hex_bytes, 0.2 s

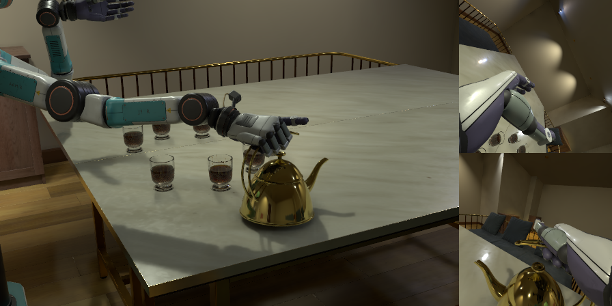R 121 383 1116, 67 74 2, 55 -48 -69, 0, tips 54 100 78, 21 30 62, 5 27 57, -11 24 49, -27 26 46. L -348 102 1799, 85 -17 -49, -52 -12 -85, 93, tips 15 10 122, 21 -103 119, 4 -105 123, -13 -106 119, -28 -101 98. Camera 521, -1 32 95, 100 3 0

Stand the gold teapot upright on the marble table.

7F07ED8107F484D823FFF800800800800800800800800800800800800800800800800800800800800800000800800800800800800800800800800800800800800800
